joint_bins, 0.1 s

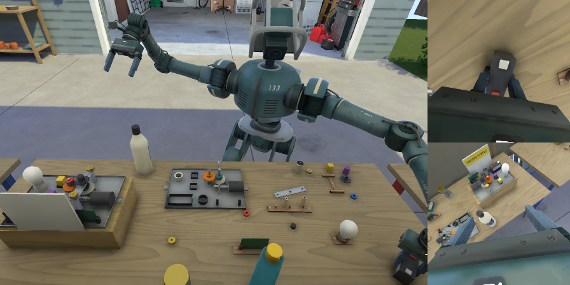R joints 115 86 -66 100 -87 92 -169, 426 -467 408, 72 7 -69, 10 -100 0, 110. L joints 95 73 -113 55 -77 76 -34, 429 635 27, 1 -1 -100, -25 -97 1, 37. Torso joints 324. Base. Camera 1009 275 743, -69 -38 -61, -49 87 2

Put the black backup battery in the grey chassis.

128 128 128 128 128 128 128 255 132 129 129 130 126 132 129 65 128 128 128 128
